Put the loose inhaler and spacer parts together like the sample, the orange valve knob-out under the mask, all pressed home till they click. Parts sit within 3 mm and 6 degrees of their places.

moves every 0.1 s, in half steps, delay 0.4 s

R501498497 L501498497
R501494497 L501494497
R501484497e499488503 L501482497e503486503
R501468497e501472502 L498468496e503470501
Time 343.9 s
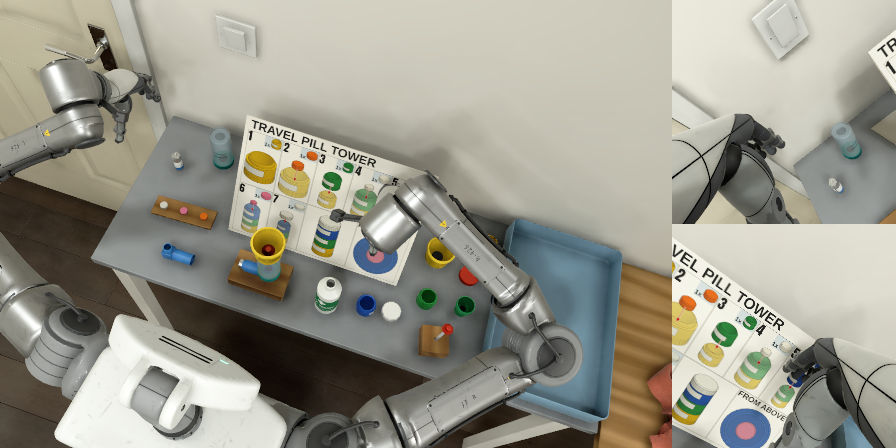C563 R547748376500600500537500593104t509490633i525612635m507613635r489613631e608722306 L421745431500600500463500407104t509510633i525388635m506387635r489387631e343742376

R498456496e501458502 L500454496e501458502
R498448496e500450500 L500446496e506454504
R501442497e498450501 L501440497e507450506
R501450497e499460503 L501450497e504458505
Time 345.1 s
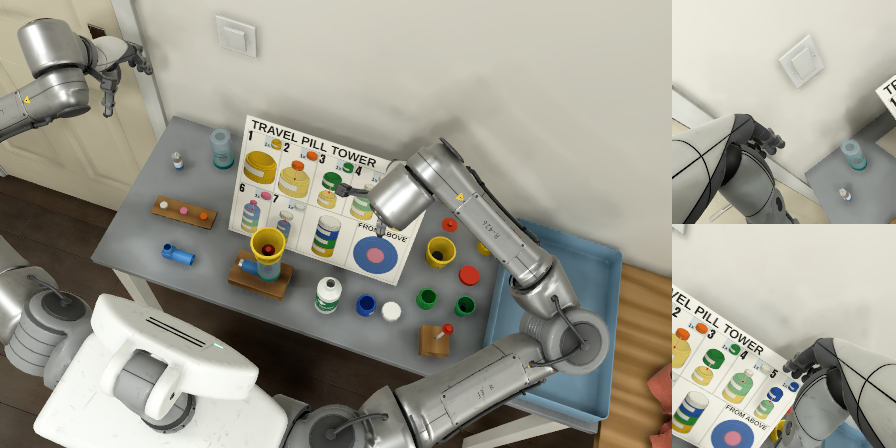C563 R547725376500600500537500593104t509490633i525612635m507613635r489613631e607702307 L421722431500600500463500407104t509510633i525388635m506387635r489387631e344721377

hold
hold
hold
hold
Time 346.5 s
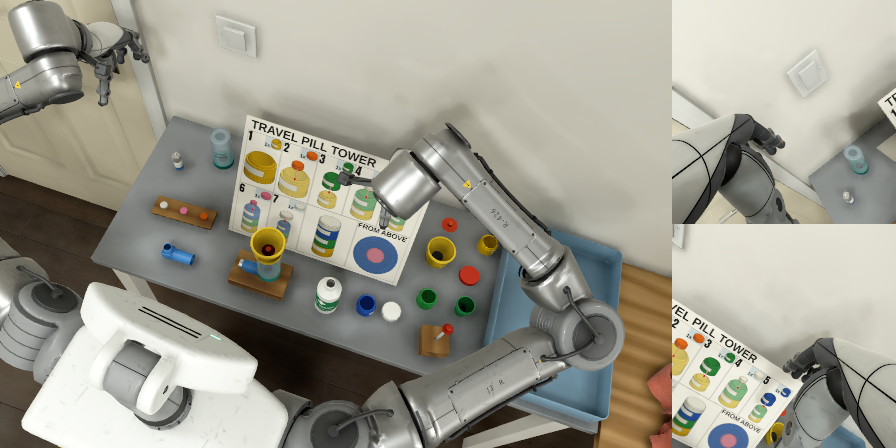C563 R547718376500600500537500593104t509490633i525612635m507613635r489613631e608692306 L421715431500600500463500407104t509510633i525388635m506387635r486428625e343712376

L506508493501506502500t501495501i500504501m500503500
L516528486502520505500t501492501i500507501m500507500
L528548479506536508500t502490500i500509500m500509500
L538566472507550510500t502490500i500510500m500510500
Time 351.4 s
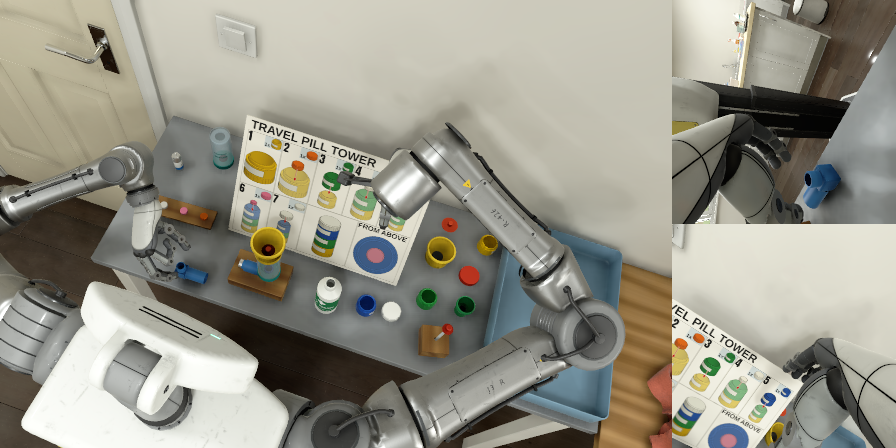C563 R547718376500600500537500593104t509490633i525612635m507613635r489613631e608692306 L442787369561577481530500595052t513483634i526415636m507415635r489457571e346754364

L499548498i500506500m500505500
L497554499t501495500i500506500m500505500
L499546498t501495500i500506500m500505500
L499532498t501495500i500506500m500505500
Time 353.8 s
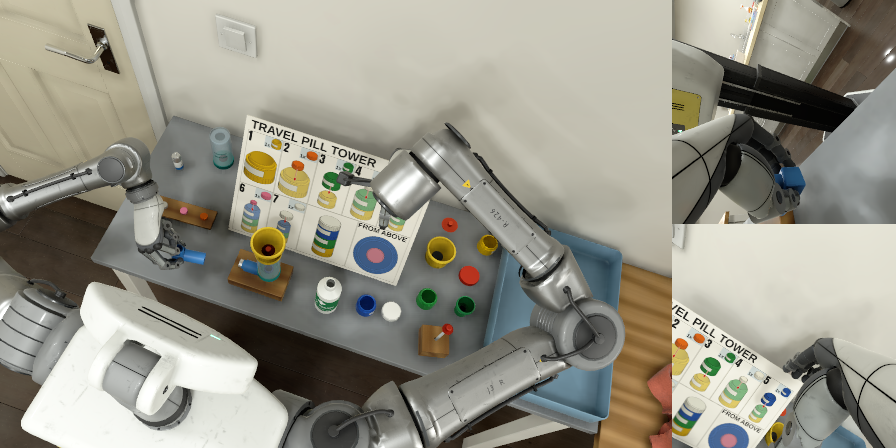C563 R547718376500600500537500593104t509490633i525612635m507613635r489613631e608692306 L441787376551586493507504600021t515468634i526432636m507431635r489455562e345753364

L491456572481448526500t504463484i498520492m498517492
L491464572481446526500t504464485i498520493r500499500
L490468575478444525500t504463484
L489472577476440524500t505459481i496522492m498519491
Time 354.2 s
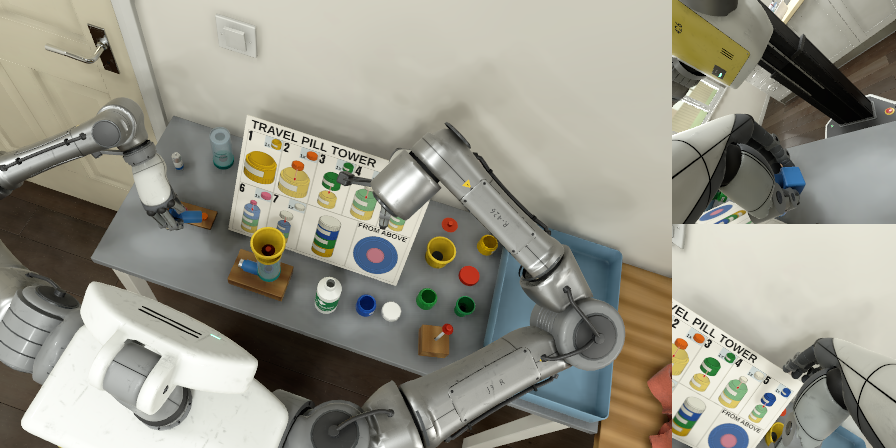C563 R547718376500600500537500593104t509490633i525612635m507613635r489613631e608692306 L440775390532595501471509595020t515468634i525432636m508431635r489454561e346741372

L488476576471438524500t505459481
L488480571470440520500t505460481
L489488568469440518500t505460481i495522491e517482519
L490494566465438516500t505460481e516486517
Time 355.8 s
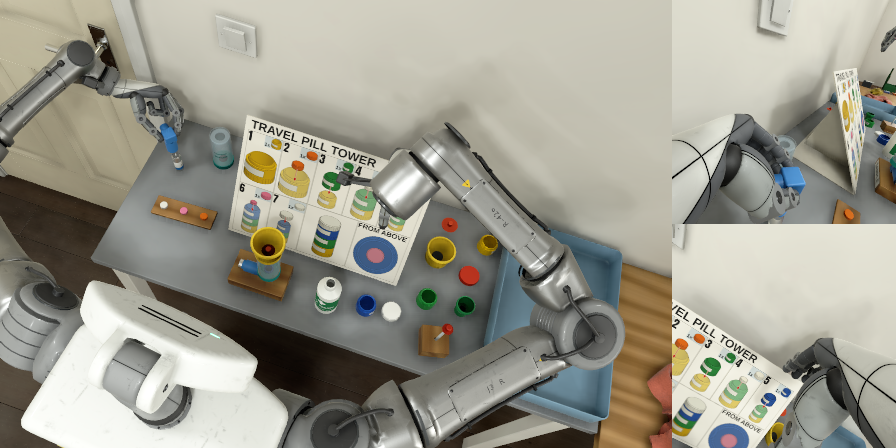C563 R547718376500600500537500593104t509490633i525612635m507613635r489613631e608692306 L431771441542568440417502444020t516468634i525431636m507431635r489453560e351732380

Lt502470489i497516494
Lt502470489r500500501
Lt502470489
Lt502470489
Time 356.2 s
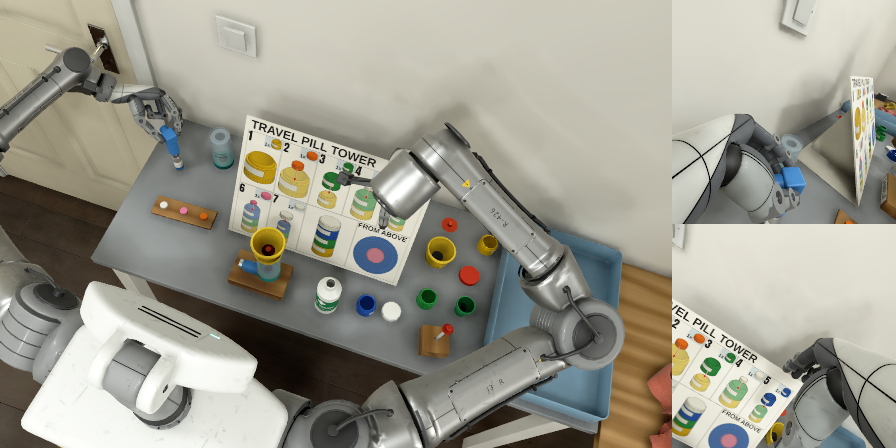C563 R547718376500600500537500593104t509490633i525612635m507613635r489613631e608692306 L431772441548564440422500437021t515468634i526432636m507431635r489453559e349733378

Lt502470489
Lt502470489
Lt502470489
Lt502470489
Lt502470489
L503504497t502470489
L504518498498498501500t502470489
L504528500496498502500t502470489
L502530499t502470489
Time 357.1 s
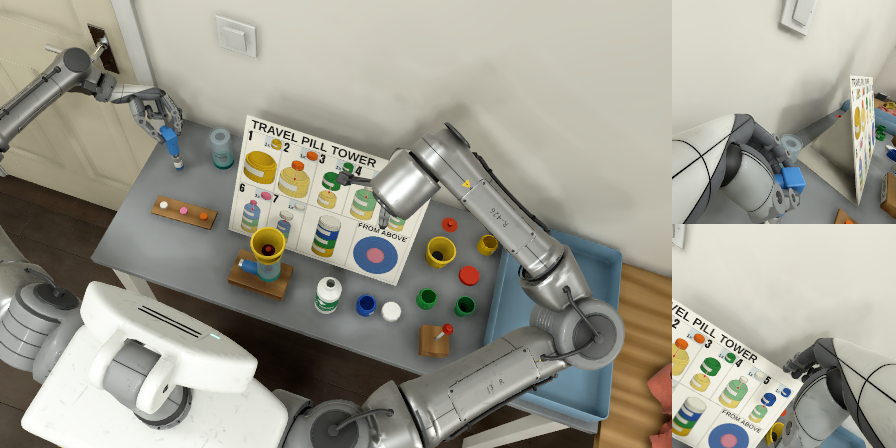C563 R547718376500600500537500593104t509490633i525612635m507613635r489613631e608692306 L431772441548564440422500437021t515469634i526432636m507431635r489453560e349733378

L501534497t502470489
L501540497t502470489
L501540497t502470489
L501534497t502470489
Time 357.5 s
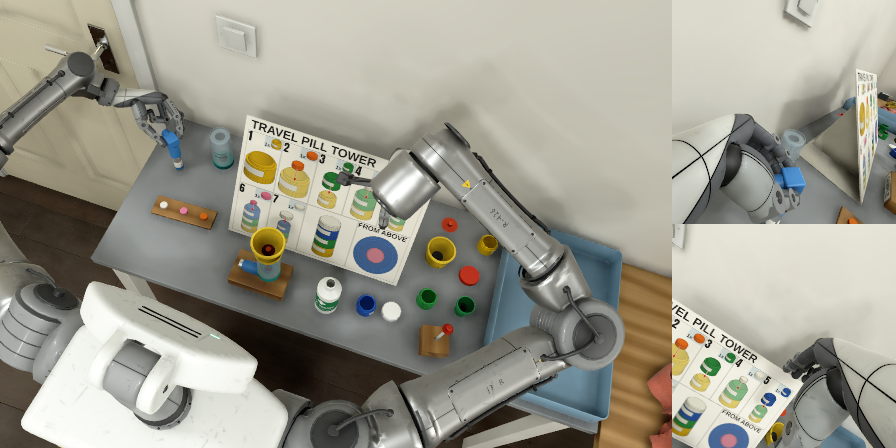C563 R547718376500600500537500593104t509490633i525612635m507613635r489613631e608692306 L431777441548563440423499437021t515469634i526432636m507431635r489453560e350735378

L500528496t502470489
L500524496t502470489
L501518497t502470489
Lt502466487i497518494m499514494
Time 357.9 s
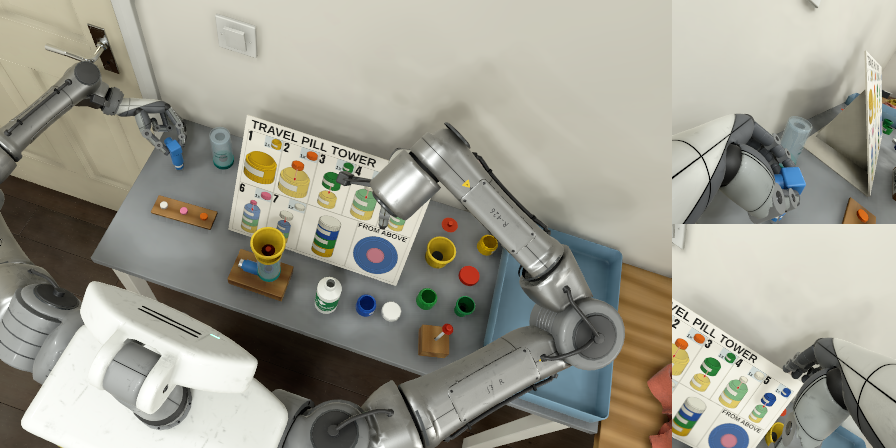C563 R547718376500600500537500593104t509490633i525612635m507613635r489613631e608692306 L431785441548563439423498437021t515469634i526432636m507431635r489453560e352740378

Lt504462484i496520493m499516493
Lt505459481i496522492m499518492
Lt505459481
L500504496t505459481
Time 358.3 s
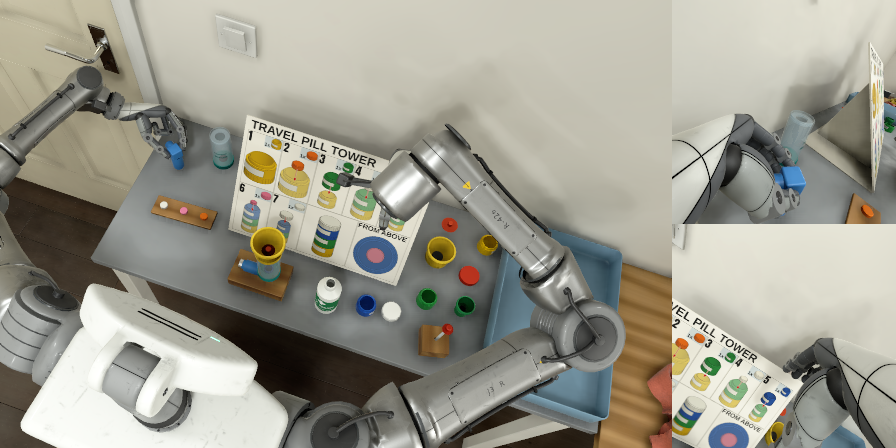C563 R547718375500600500537500593104t509490633i525612635m507613635r489613631e608692306 L431788441549563440423499437021t515468634i526432636m507431635r489453560e353742378

L500482496501502502500t505459481i496522491e497484503
L504462489509512505500t505459481e498472510
L512446477520532511500t505459481e506466517
L518448457531546515500t504463483i497520492m499517492e508470518
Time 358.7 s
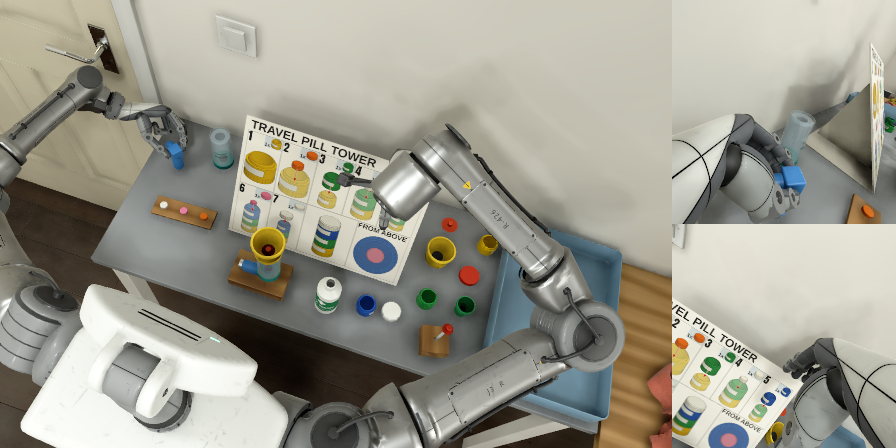C563 R547718376500600500537500593104t509490633i525612635m507613635r489613631e607692306 L432788441549563440423499437020t516468634i526432636m507431635r489453560e353742378

L524452441536554512500t505459481i497522491m499519491e504468514
L523460430539556509500t505459481
L522470422539558504500t505460481
L524478417538558501500t505460481
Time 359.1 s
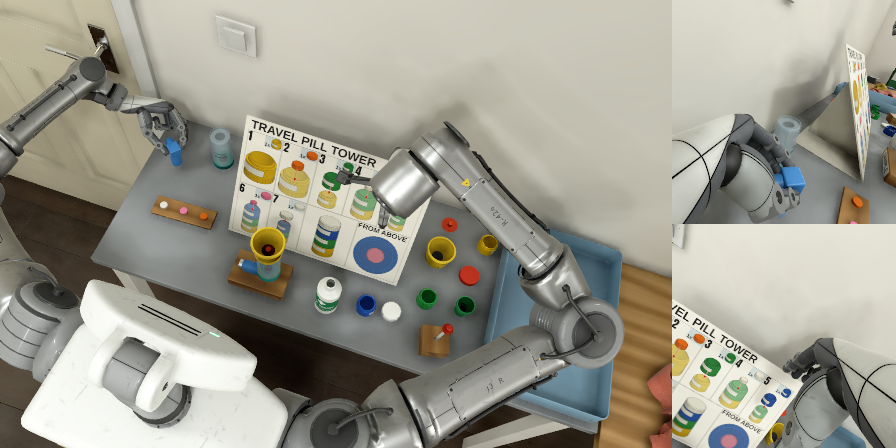C563 R547718376500600499537500593104t509490633i525612635m507613635r489613631e608692306 L432781439536571440414500449020t516468634i525431636m507431635r489453560e352737380

L523484415539560498500t505460481
L521492416541562493500t505460481
L521500414539562489500t505460481
L518506417536562484500t505460481
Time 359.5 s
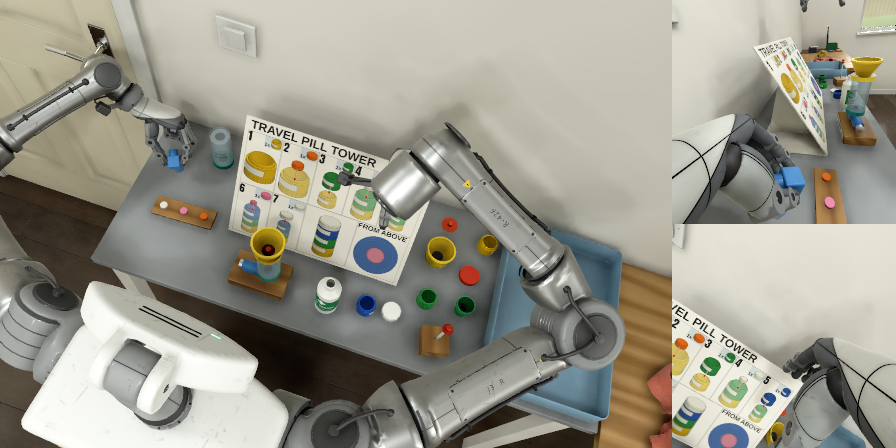C563 R547718376500600500537500593104t509490633i525612635m507613635r489613631e608692306 L436775424509589454401504489020t516468634i525431636m507431635r489453560e351731380

L516512423535562480500t504460481
L513520426534562478500t504460481
L511526432531562475500t504460481
L510528439527560472500t504460481e492528482
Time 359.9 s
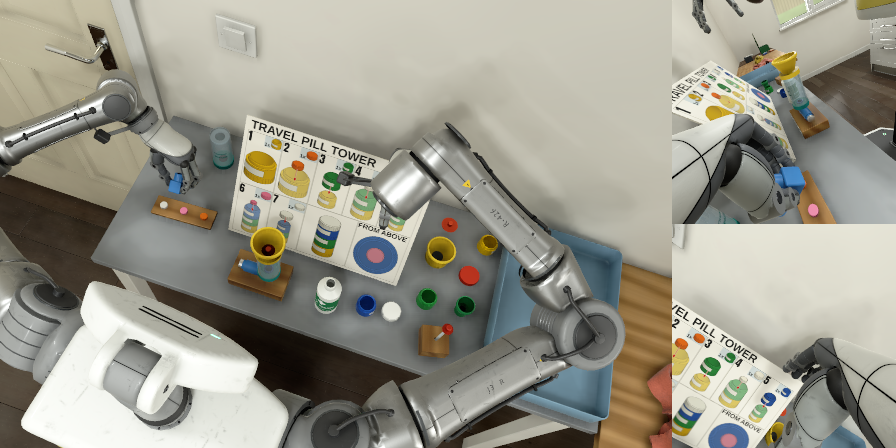C563 R547718376500600500537500593104t509490633i525612635m507613635r489613631e608692306 L440775408499598482406506535020t516468634i525431636m507431635r489453560e348731378

L507534442524560470500t504460481
L505540447520560467500t504460481
L504544454517558464500t504460481
L503542463515554465500t504460481
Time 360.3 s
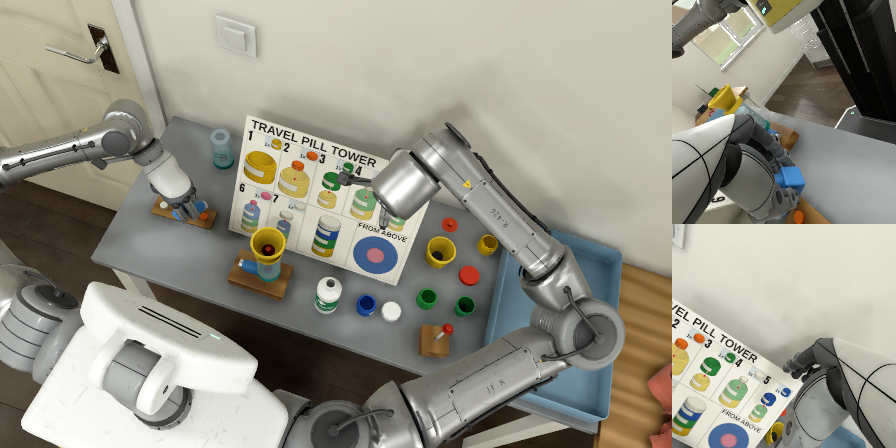C563 R547718376500600500537500593104t509490633i525612635m507613635r489613631e608692306 L443779394513599504433506574020t516468634i525431636m507431635r489453560e345735374

L501540473512550468500t504460481
L500536480507542473500t504460481
L500530485505534476500t504460481
L500528489503526481500t503463484i498521493m499517492
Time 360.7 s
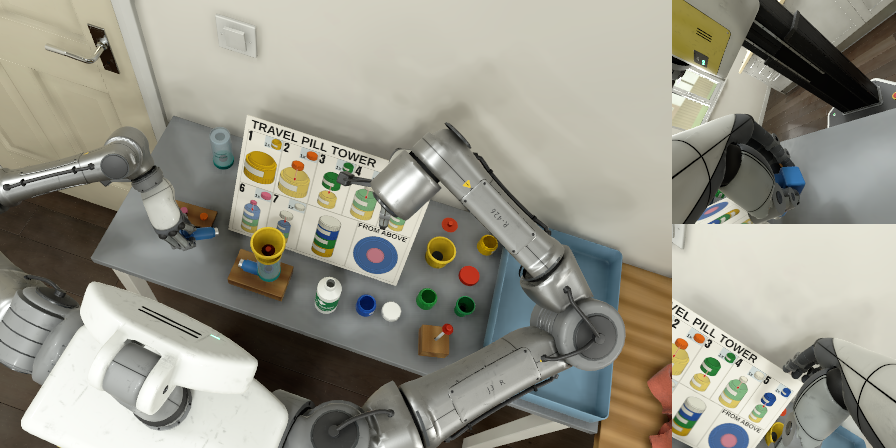C563 R547718376500600500537500593104t509490633i525612635m507613635r489613631e608692306 L445788384541591507472505596020t516468634i525431636m507431635r489453560e344743369

L499526492502522486500t502470488i498517494m499514494r500500499
L499526494502514490500t502471489i498516495m499513494
L500524496501506497500t502471489
L501518497t502470489
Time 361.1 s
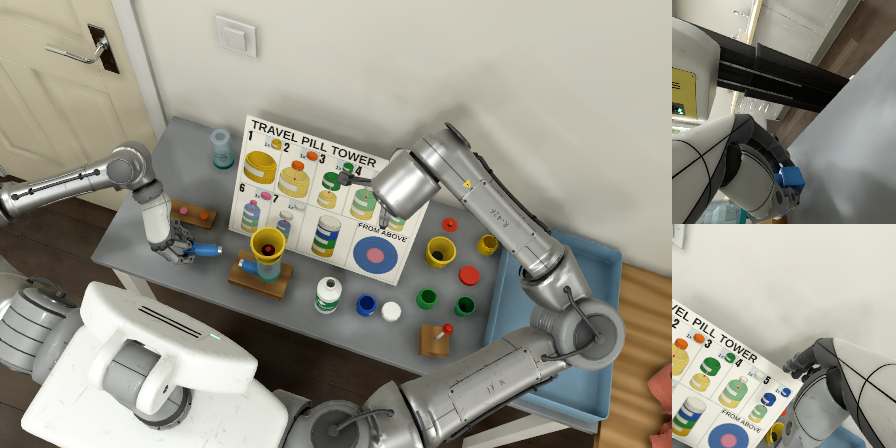C563 R547718376500600500537500593104t509490633i525612635m507613635r489613631e608692306 L446795380557582498499503600020t516468634i525431636m507431635r489453560e345751365

Lt502470489r500500501
L499500498t502470489
Lt502470488
L499500498t502470489
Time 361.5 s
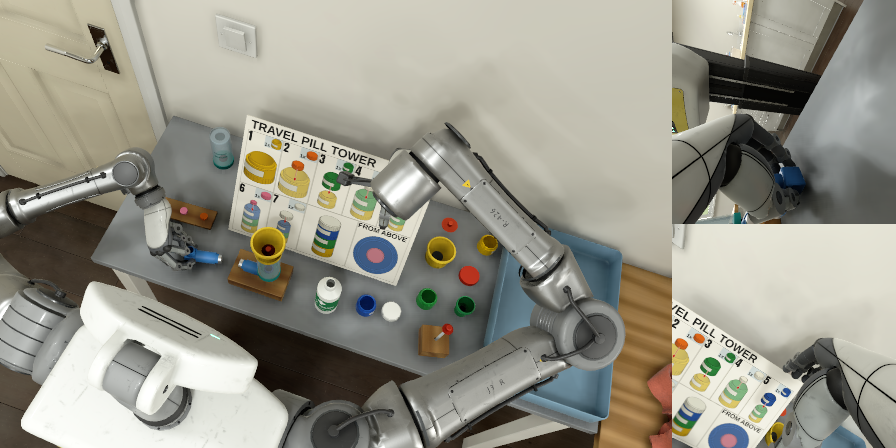C563 R547718376500600500537500593104t509490633i525612635m507613635r489613631e608692306 L446801379563577492511502599021t515468634i526431636m507431635r489453559e346755364

Rm500499500 Lt502470489
Ri497500500m499484499r500491501 Lt502470489
Ri494500500m498457486r499460495 Lt502470489
Ri493500499m500442461r500434467 Lt502470489
Ri495500499m501456450r500446446 Lt502470489
Rm502481463r502475453 Lt502470489
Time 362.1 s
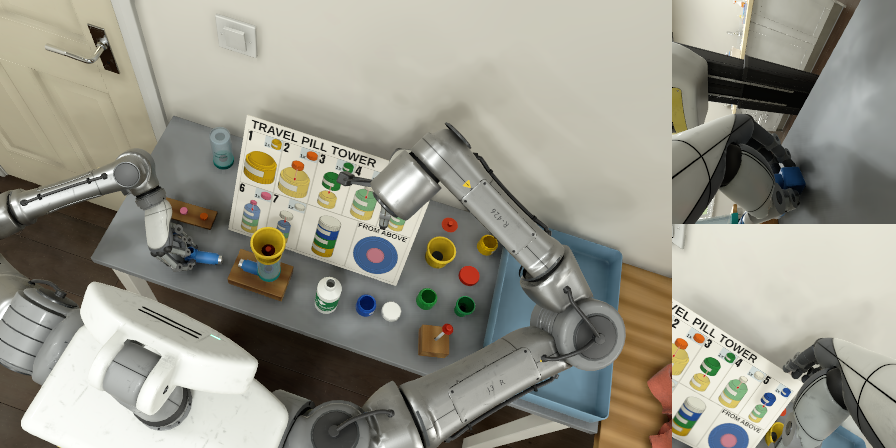C563 R547718376500600500537500593104t509490633i525612635m507612635r489613631e608692306 L446801379562578492511502599021t515468634i526432636m507431635r489453560e347756364

Rr501497474 Lt502470489
Rm500499495 Lt502470489
Rr500501496 Lt502470489
Rm500500499r500500498 Lt502468487i497517494m499514494
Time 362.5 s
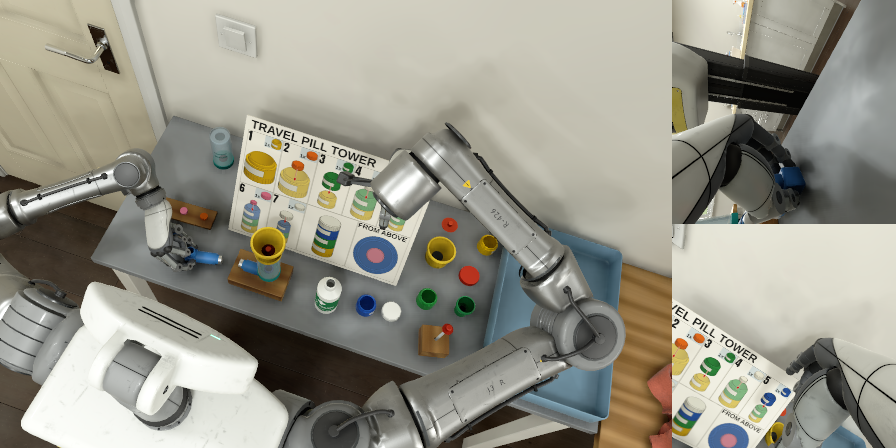C563 R547718376500600500537500593075t509490633i518612634m506551597r488546599e608692306 L446801379562578492511502599021t515468634i526432636m507431635r489453560e347756364

Lt503464485i497519493m499516493
Lt503461482i497521492m499518491
R503500497500504500500t501504501i500492502 Lt502470489i498516495m500513494
R511504495500516500500t501507501i499489502 Lt500491498i499504499m500504499
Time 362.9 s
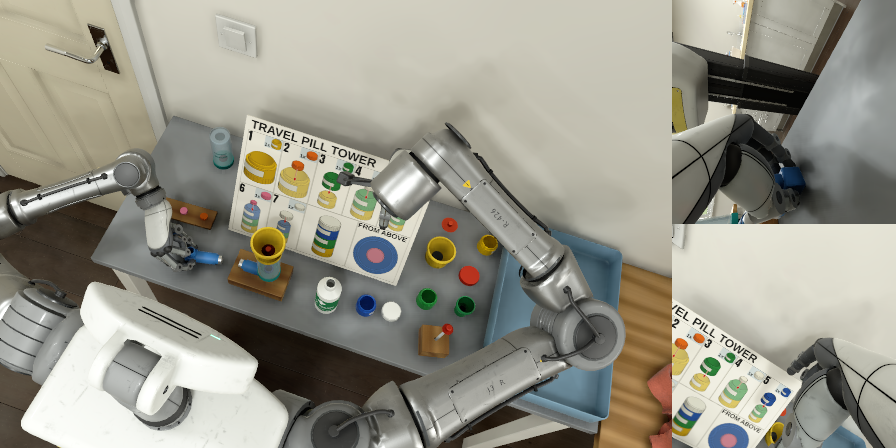C563 R547718376500600500537500593073t509490633i517612634m506547581r489544573e608692306 L446801379562578492511502599021t515468634i526432636m507431635r489453560e347756364

R522508495497532499500t501510500i499487501e495480502 L499498498t500501500i499499500m500499500
R534514493493550499500t502510500i500489500e489454500
R544516491492566497500t501510500i500490500e485436500 Lt500500499i500499500m500499500
R550520489492574497500t501510500i500490500e479430503 L500496500i500499500m500499500
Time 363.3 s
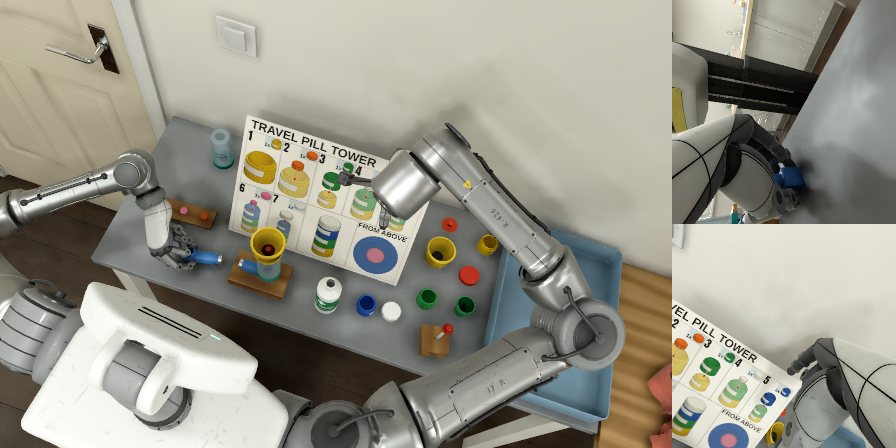C563 R547718376500600500538500593072t509491633i517610634m506547580r489543571e608692306 L446801379562578492511502599021t515468634i527432636m506431635r489453560e347756364

R550522489493576499500t502510500i500490500e475434507 Lt500502500i500497500m500497500
R546524490491578500500t502510500i500489500e471436513 L501496497t499506500i500492499m500493500r500502503
R542526492491578500500t502510500i500489500e465442520 L501492497t499509500i500491499m500490500r500501505
R541528493492578501500t502509500i500495500e463446521 L499474498t498510500i500490500m500489500r500501506
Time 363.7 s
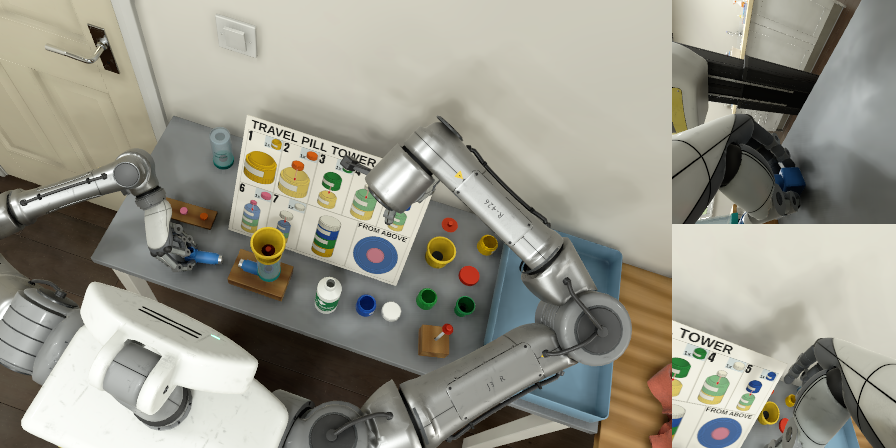C563 R554721375500600496567503574051t511504634i516594636m506547580r489543571e606683306 L446801379562578492511502599025t515471634i526430636m506429635r489453560e347756364

R536528493492578501500t501508500i500496500e463452521 L498452496500498500500t498509500i500490500m500489500r500501506
R532524492495578502500t500502500i501492499e460456524 L497434488499490503500t498510500i500490500m500489500r500501505
R530524493495578502500t501520496i503474493m500500497r500500497e461462526 L492424486497480508500t498510500i500490500m500489500r500502504
R528522494495578502500t500499500i500501500m500500501r500501500e463468525 L485418491496466515500t498510500i500490500m500490500
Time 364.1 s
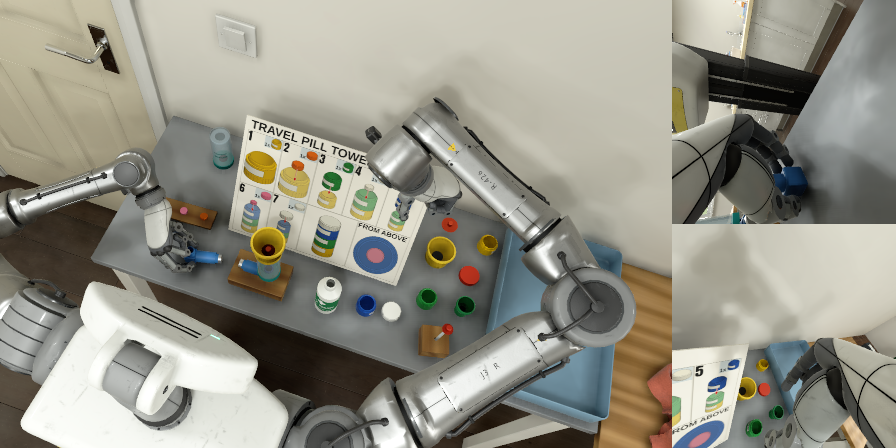C563 R564727373496599491597506525031t513516634i516580636m507547580r489543571e600670308 L446800379562578492511502599038t514476634i526422635m506422635r489454563e347755364

R526522495495578504500t500502500i499504501m500500501r500500501e478492525 L485418505493454519500m500495500
R526520495497578503500t499493502i498514503e498518521 L490420531491446519500
R529520496497578503500e511532515 L500424559488442518500
R529522496497578503500e517538508 L508430582488442516500
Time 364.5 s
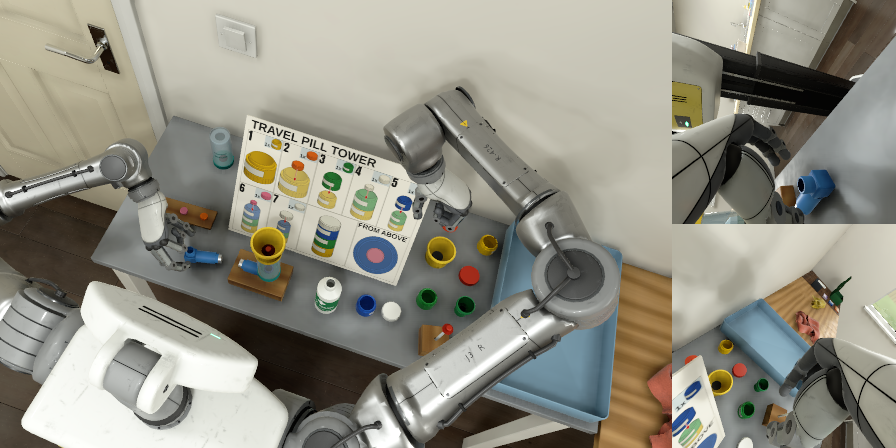C563 R571733372488599491594508467014t515527634i518567634m507547579r489543571e592660312 L445788378560580496503503600064t512489634i526410635m506408635r489456570e342748365

R527522497498578505500t500499500e520538504 L516440594486442517500
R527524497498578505500e523536496 L520448598486440517500
R528526498498578505500 L522456598487440515500
R527530501498578505500 L521468591488444512500
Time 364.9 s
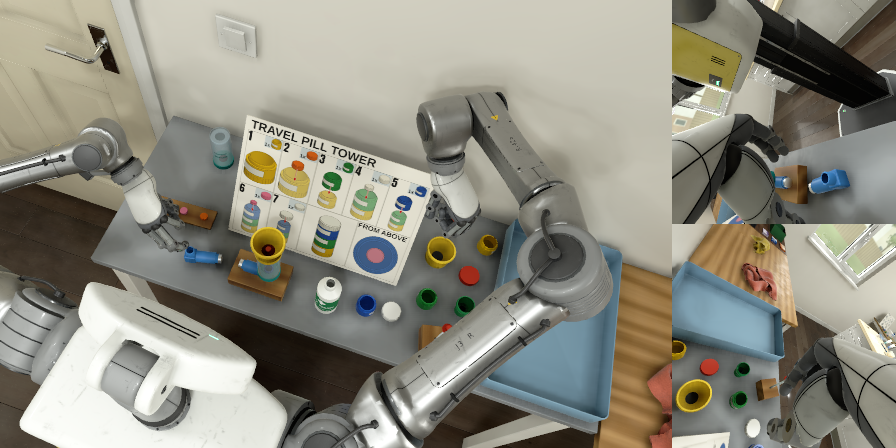C563 R576737372482598497560509420019t514526634i516575635m507547580r489543571e591661315 L442772385546588512465506593076t511495634i526403635m506402635r489457571e337733365

R528534505500578504500 L523478586488450512500
R530540513500576504500 L527486584487452510500
R531548519500576504500 L529494584487450510500
R530558528500576504500 L530506585485448511500
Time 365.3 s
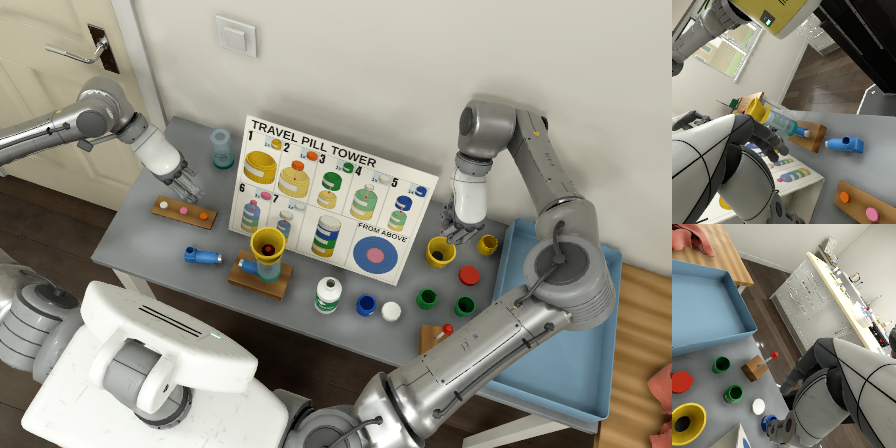C563 R581741372480598506513508401021t514525634i516576636m507547580r489543571e596668314 L445762403530594518432508573076t511495634i526403635m506402635r489457571e342726373

R532566536502576504500 L531516585485448511500
R532572547502576504500 L535530578484446509500
R528576553502572505500 L534540570484448507500e558516536
R525578561504570505500 L527540551487460506500
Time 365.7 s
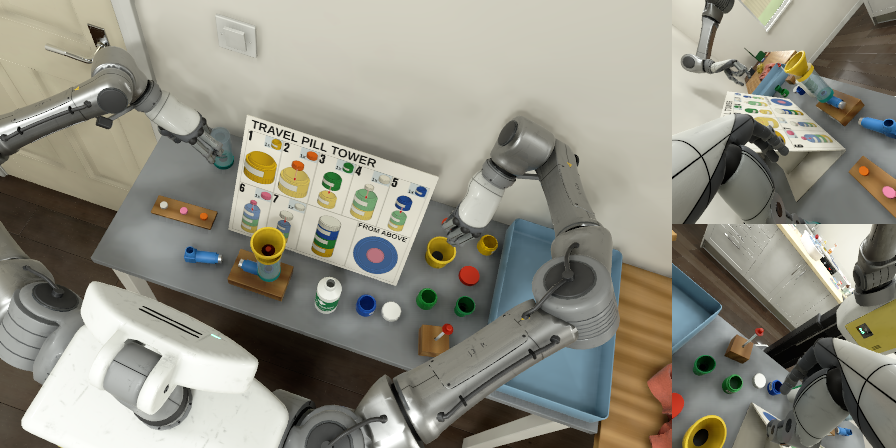C563 R588751376484597516450506414021t514525634i516576636m507547580r489543571e602678311 L450758425513598515407507537076t511495634i526403635m506402635r489457571e350725381

R523578566503566503500 L518530531494472505500
R523578566503562503500 L508516512499486503500
R521574565505558502500 L501506502
R514556551505544502500
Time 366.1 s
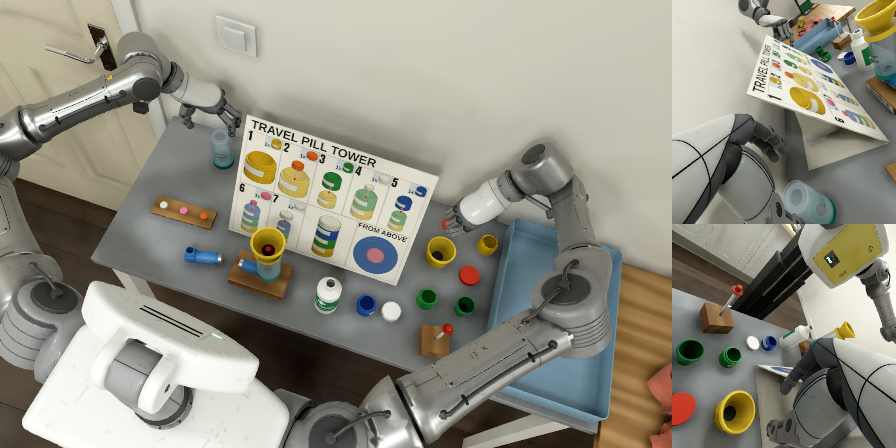C563 R595766386492597522412503453021t514525634i516576636m507547580r489543571e605690311 L457763441502600503400502498076t511495634i526403635m506402635r489457571e362728389

R508536533504528500500
R503516516504514498500 L498500496500500500500
hold
hold
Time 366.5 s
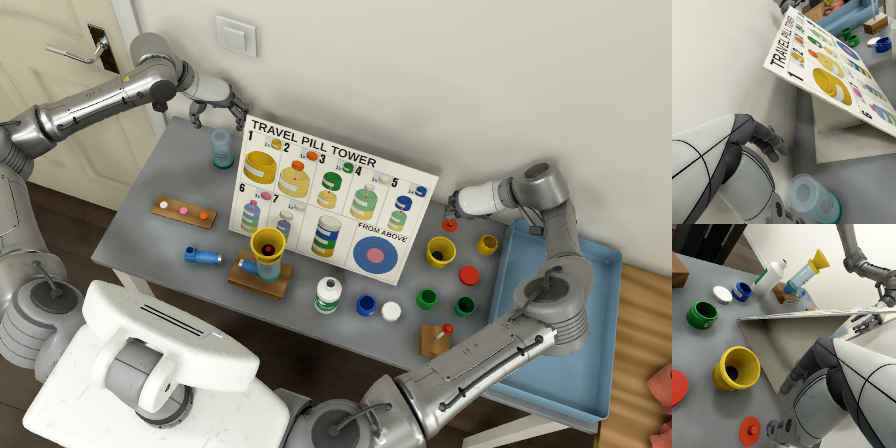C563 R601783401500597524400500499021t514525634i516576636m507547580r489543571e604704315 L460767446500600500401500485076t511495634i526403635m506402635r489457571e366729391

R497498497
hold
hold
L497498499
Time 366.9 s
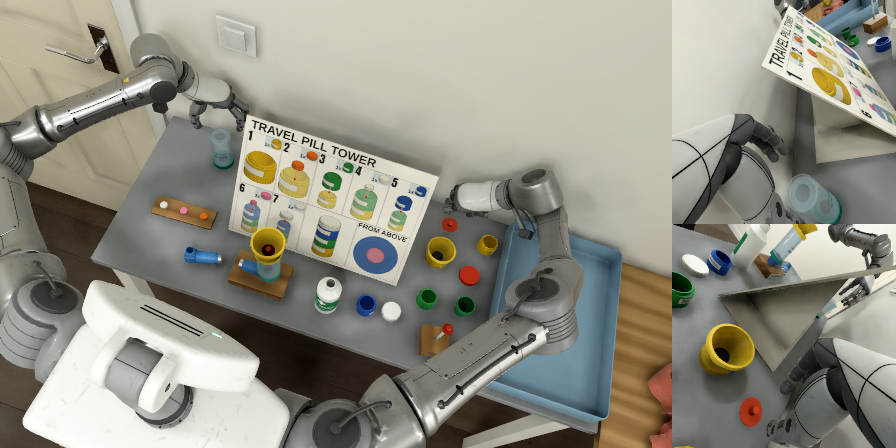C563 R603788406503597525401500512021t514525634i516576636m507547580r489543571e604708317 L460768446500600500401500486076t511495634i526403635m506402635r489457571e366729391

R497496497 L496498500
hold
L499498498
hold
Lt500501500i500501500
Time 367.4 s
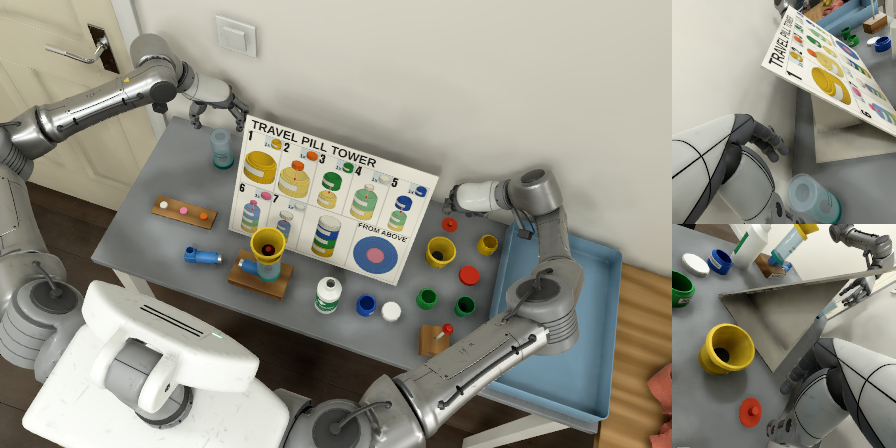C563 R602788406503597526401500512021t514525634i516576636m507547580r489543571e604708316 L459768446500600500401500486076t511495634i526403635m506402635r489457571e366729391

L499506498t500497500i500504500m500504500
L499516498i500505500m500505500
L499528498t501496500i500505500m500505500
L499538498t501497500i500505500m501505500
L499542498t501496500i500505500m501505500
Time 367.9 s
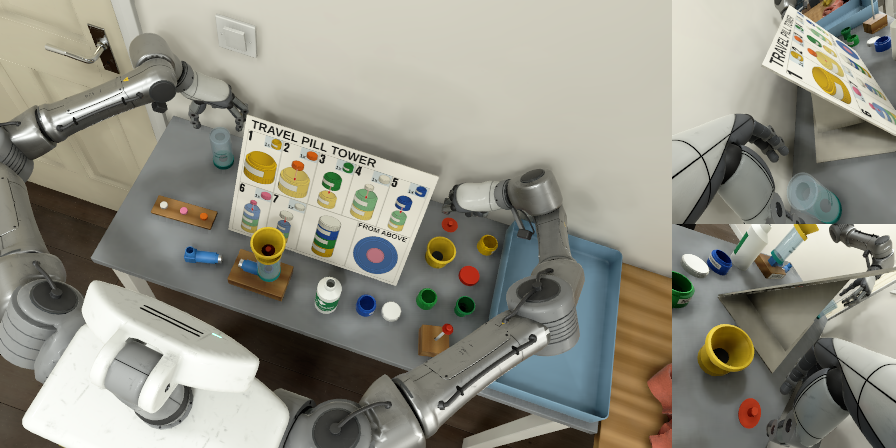C563 R602788406503597526401500512021t514525634i516576636m507547580r489543571e604708316 L459768446500600500401500486076t511496634i526404635m506403635r489457571e366729391

L499540498t501496500i500505500m500505500
L498532496t501496500i500505500m500505500
L498522496t501496500i500505500m500505500
R498498496 L499512498t501496500i500505500m500505500
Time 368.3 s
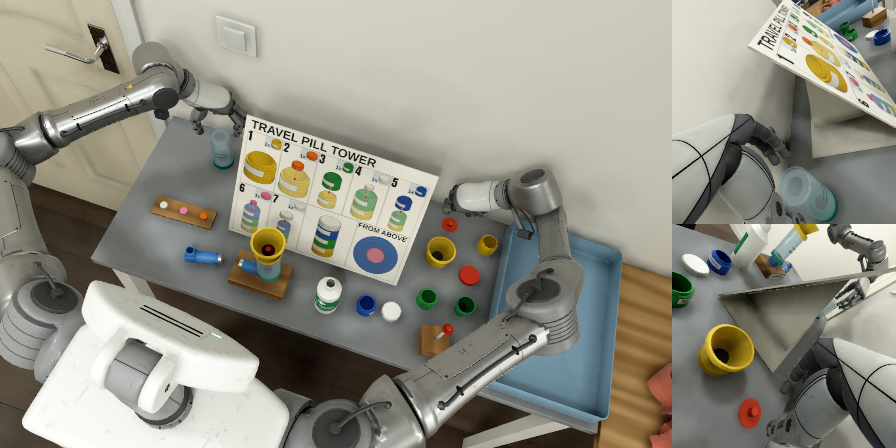C563 R602788406503597526401500512021t514525634i516576636m507547580r489543571e604708316 L459775446500600500401500486065t512491634i526410635m507409635r489457571e366732390

Lt501496500i500505500m500505500
Lt501496500i500505500m500505500
Lt501496500i500505500m500505500
Lt500501500i500505500m500505500
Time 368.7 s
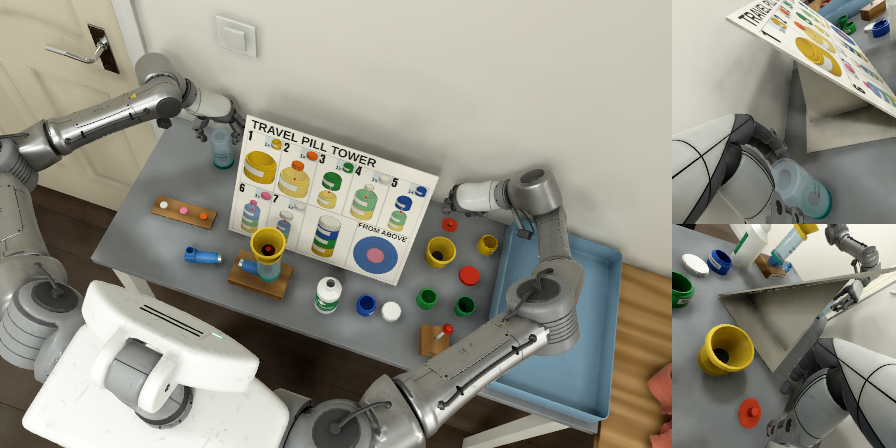C563 R602788406503597526401500512021t514525634i516576636m507547580r489543571e604708316 L459781446500600500401500486054t513486634i526417635m507416635r489457571e366736389

Lt500493499i499503499m500503499
Lt502478496i499508498m500508497r500499497
Lt503464491i498514496m499513495r500500497
Lt503464490i498517496m499515495r500500497
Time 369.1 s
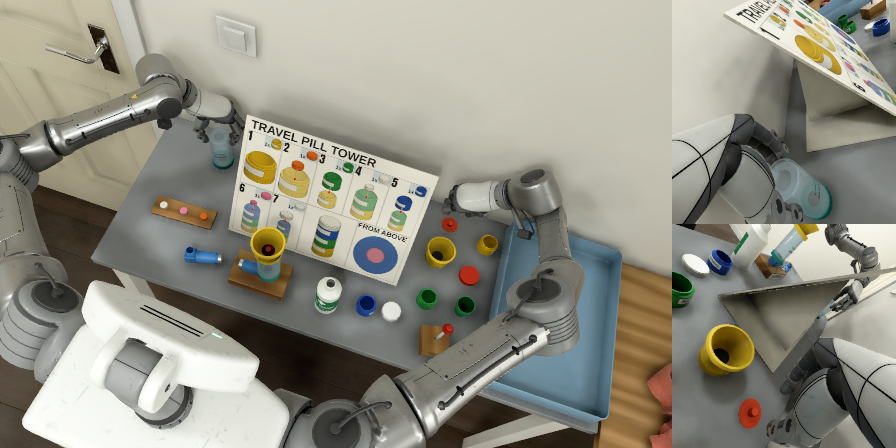C563 R602788406503597526401500512021t514525634i516576636m507547580r489543571e604708316 L459782446500600500401500486045t513483634i526422636m507421636r489457571e366736389

Lt503464490i498519495m499518494r500500497
Lt503464490r500500497
L498484495500504500500t503464490r500500497
L494464492502508499500t503464489m500517494r500499497
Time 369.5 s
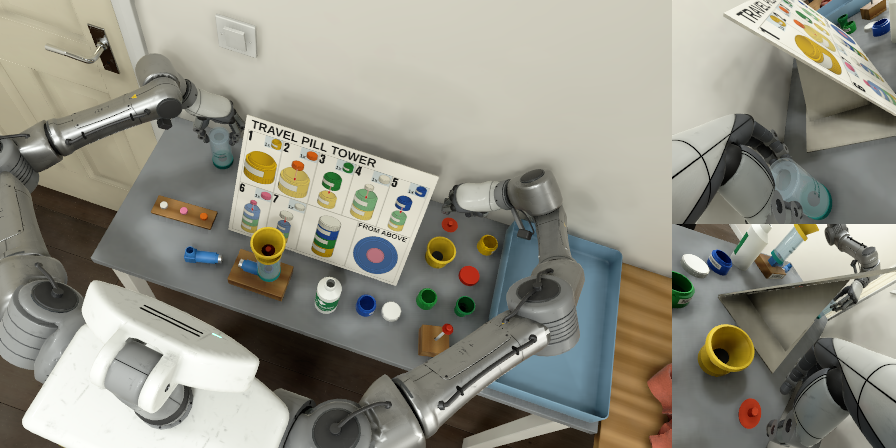C563 R602788406503597526401500512021t514525634i516576636m507547580r489543571e604708316 L459782446500600500401500486042t514480634i526423635m507422635r489456568e366736389

L486450473501520497500t503464489r500499497
L474446448499534498500t503464489r500499497
L470450428500544500500t503464489r500499498
L471458421500548500500t503464489r500499498
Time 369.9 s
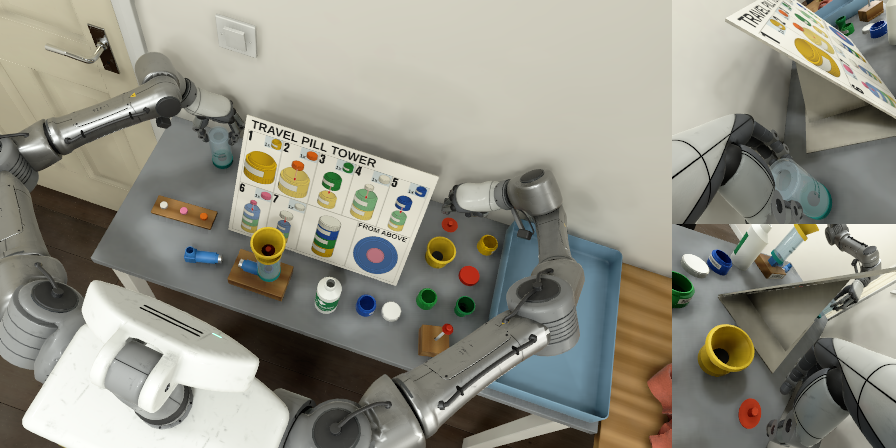C563 R602788406503597526401500512021t514525634i516576636m507547580r489543571e604708316 L459780446500600500401500488041t513481634i527423635m506423635r489456565e366736389

L476466417498548501500t503464489r500499499
L480472417496546502500t503464489r500499499
L486476414496546500500t503464489
L487480412497546499500t503464489e492486497
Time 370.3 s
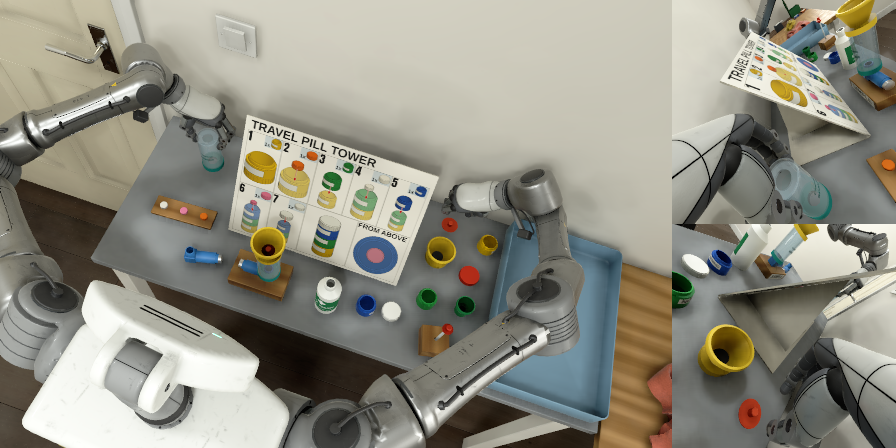C563 R602788406503597526401500512021t514525634i516576636m507547580r489543571e604708316 L454769435501600502401501513041t513480634i527423635m507423635r489455561e361730388

L488484409498546501500t503464489
L490486408499546503500t503464489
L491490407497544503500t503464489
L494496408496544502500t503464489
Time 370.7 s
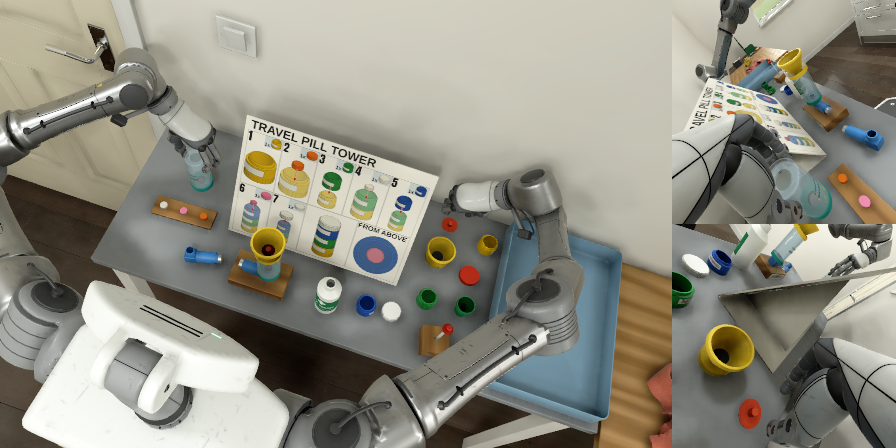C563 R602788406503597526401500512021t514525634i516576636m507547580r489543571e604708316 L450764417501600501411501545041t513480634i527423635m507423635r489454560e356727385

L496504408498544501500t503464489
L497514405499546503500t503464489
L498520418499540503500t503464489
L499524444499532503500t503464489
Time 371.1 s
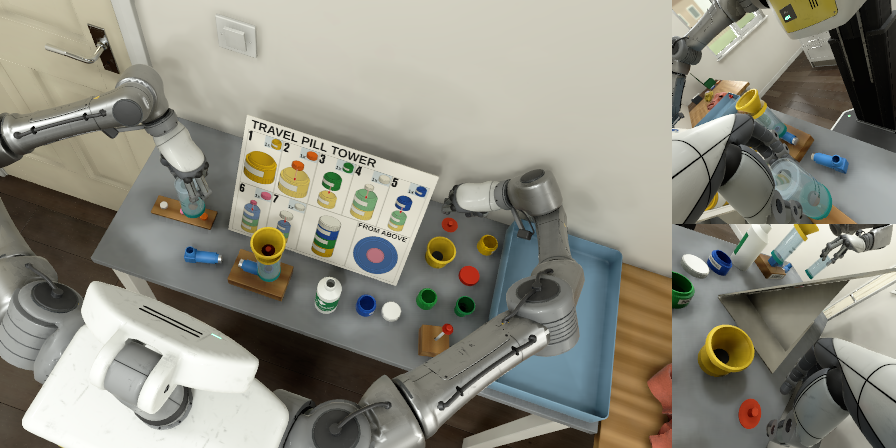C563 R602788406503597526401500512021t514525634i516576636m507547580r489543571e604708316 L448762398500600501430499571041t513480634i527423635m507423635r489454560e354724384

L500520467498520501500t503464489
Lt503464489
L498502496t503464489
Lt503464489
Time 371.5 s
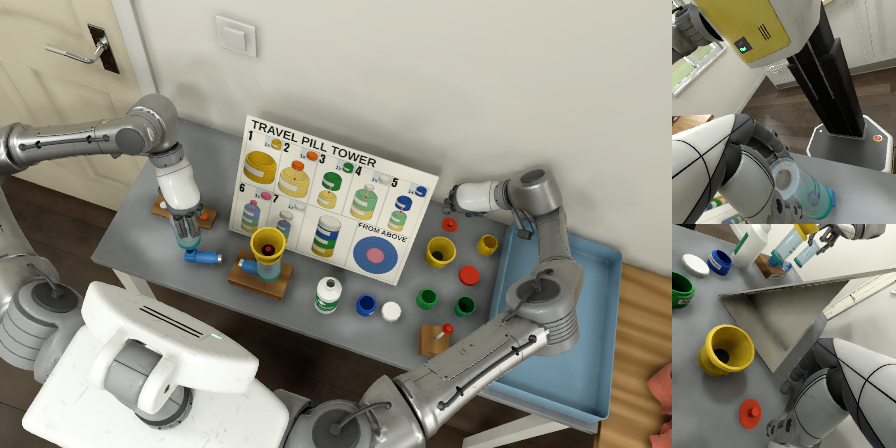C563 R602788406503597526401500512021t514525634i516576636m507547580r489543571e604708316 L447765381499600501455498589041t513480634i527423635m507423635r489454560e356727385

Lt503464489
L499506498t503464489
L499520498500502500500t503464489
L499526498t503464489
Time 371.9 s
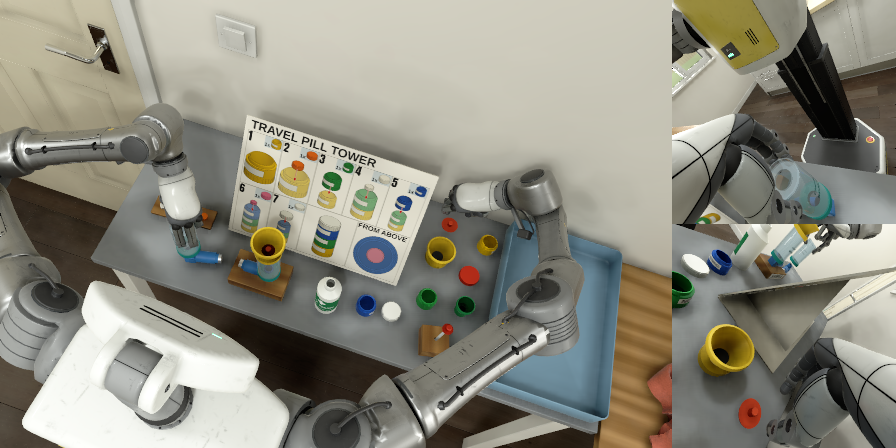C563 R602788406503597526401500512021t514525634i516576636m507547580r489543571e604708316 L447767378498600501460499592041t513480634i527423635m507423635r489454560e357729386

L499522498t503464489
L499518498t503464489
L498518496t503464489
L498518496t503464489
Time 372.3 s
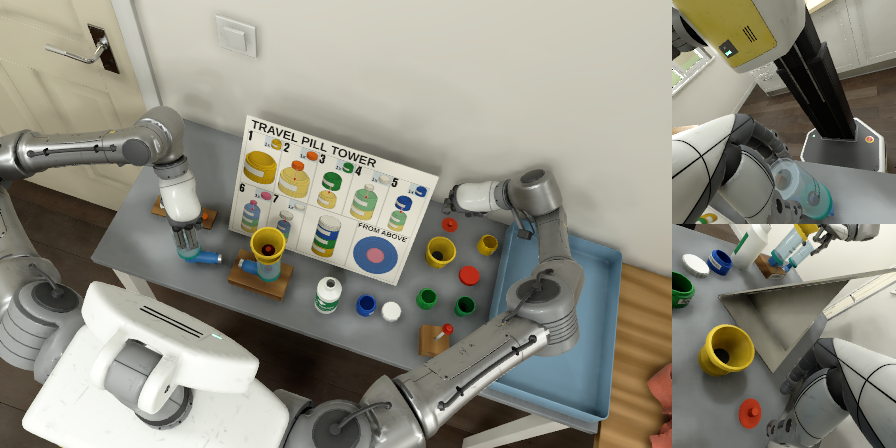C563 R602788406503597526401500512021t514525634i516576636m507547580r489543571e604708316 L447770378498600500461499592041t513480634i527423635m507423635r489454560e357730386

L499520498t503464489
L499524498t503464489
L497530499t503464489
L498532501t504463490
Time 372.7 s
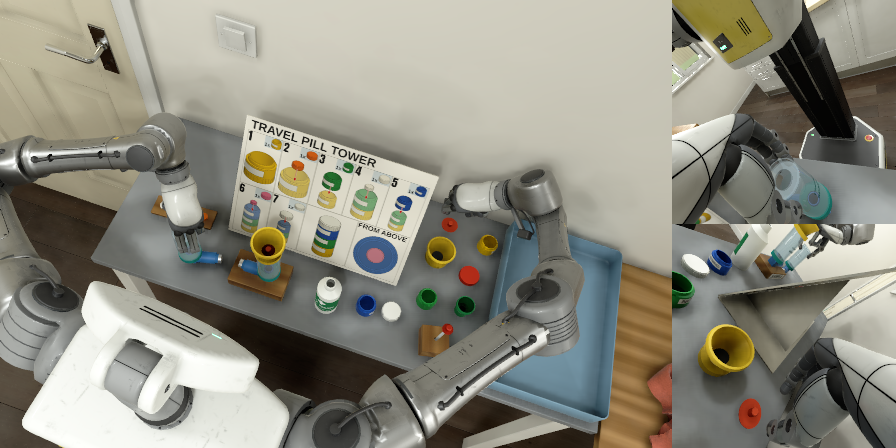C563 R602788406503597526401500512021t514525634i516576636m507547580r489543571e604708316 L447775378498600500461499592041t514480634i527423635m507423635r489454560e357733385

Lt504463490
L496524502500500500500t504463490
Lt504463489
Rt500501500i500499500 Lt503464490i497516496m500514496
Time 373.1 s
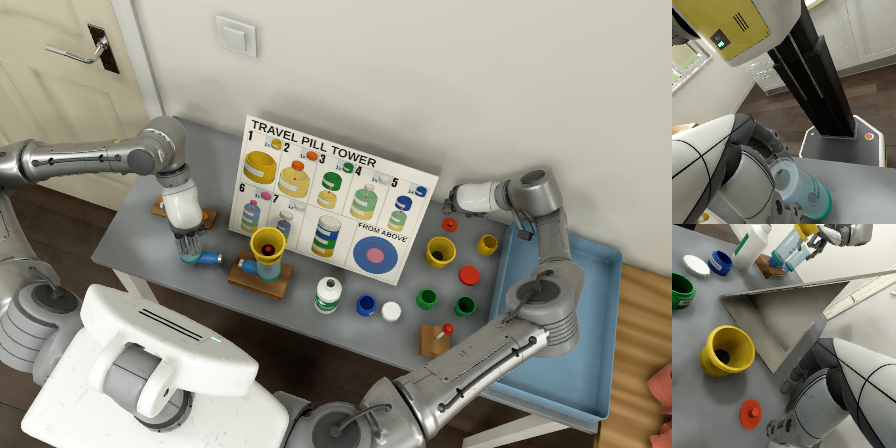C563 R602788405503596526401500512021t514525634i516576636m507547580r489543571e604708317 L447776378499600501461499592041t513482634i527425634m507424633r489454560e357734384

R498508501t501505500i500496500 L496516502t501482498i498508499m500507499
R499524503t501506500i500495500 L496508502t500500501i500500501m500501500
R497542503t501505500i500494500 L498502501t500501500i500499500m500500501
R497552503500500500500t501505500i500494500 L498494501m500499500
